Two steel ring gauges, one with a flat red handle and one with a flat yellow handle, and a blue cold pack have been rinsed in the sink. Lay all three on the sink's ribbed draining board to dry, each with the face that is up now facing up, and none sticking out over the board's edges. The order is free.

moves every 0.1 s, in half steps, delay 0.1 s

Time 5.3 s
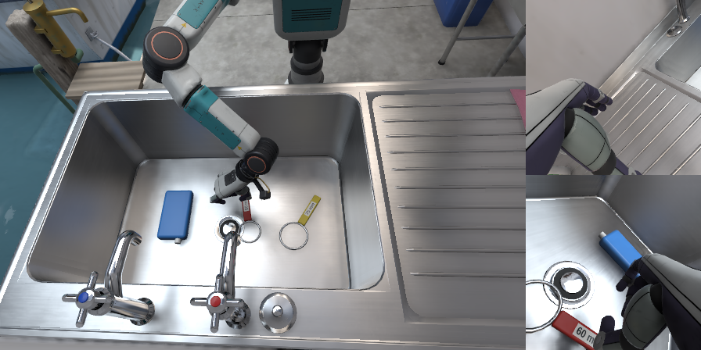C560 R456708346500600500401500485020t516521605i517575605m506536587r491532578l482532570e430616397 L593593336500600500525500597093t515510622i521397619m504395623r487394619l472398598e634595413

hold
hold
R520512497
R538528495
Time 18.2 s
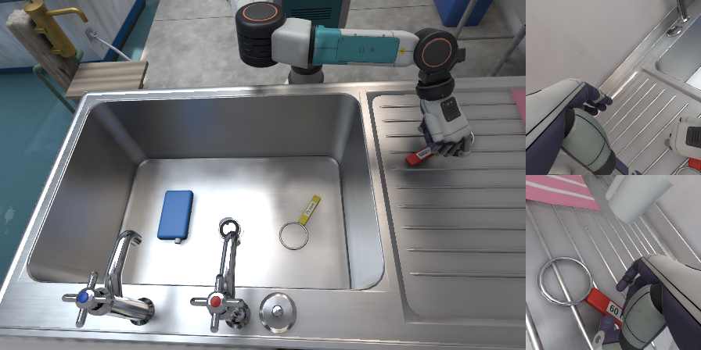C560 R579650347500600500546500411020t517521605i516576606m507537587r491531579l482532570e486601388 L593593336500600500525500597093t515510622i521397619m504395623r487394619l472398598e635595413

R406476507498488504500e404480497
R392492507498486506500e394492501
R390502507498486506500e392502507
R392514507498486506500e390506515
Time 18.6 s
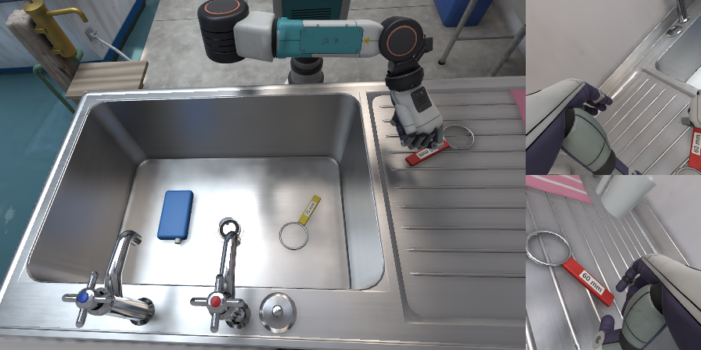C560 R560643348497600498553500415020t517521605i517575606m507537587r491531579l482532570e467597388 L593592336500600500525500597093t515510622i521397619m504395623r487394619l472398598e634595413

R394526505498486504500e395512521
R398538503496484504500
R404552499498482504500
R416566492498482504500
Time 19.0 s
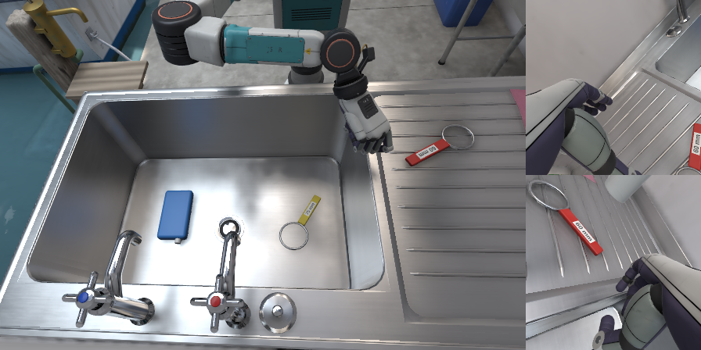C560 R536649349494600494562499422020t517521605i517575606m507537587r491531579l482532570e444600392 L593592336500600500525500597093t515510622i521397619m504395623r487394619l472398598e635595413

R428578488498484504500
R442590486498484504500e457544521
R454598483500484502500e468546517
R463600481500484500500e480550513
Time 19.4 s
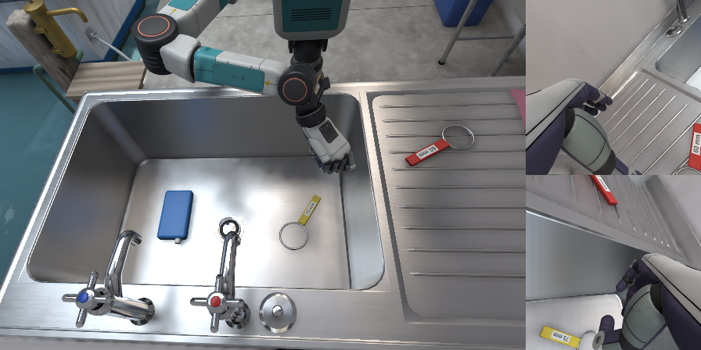C560 R520666346492599492572500431020t517521605i517575606m507537587r491531579l482532570e430610398 L593592336500600500525500597093t515510622i521397619m504395623r487394619l472398598e635595413

R467600481500486500500e488550510
R472588483498488500500e494542508
R476576487498488500500
R482558489498490500500
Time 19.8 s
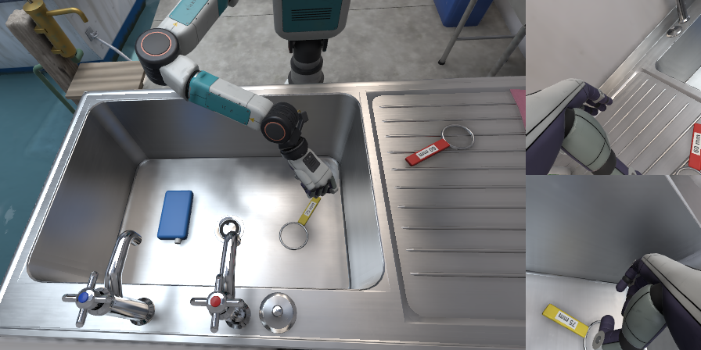C560 R513687342493599491579500439020t517521605i517575606m507537587r491531579l482532570e427620400 L593592336500600500525500597093t515510622i521397619m504395623r487394619l472398598e635595413

R488542492500494502500
R494520496
hold
hold
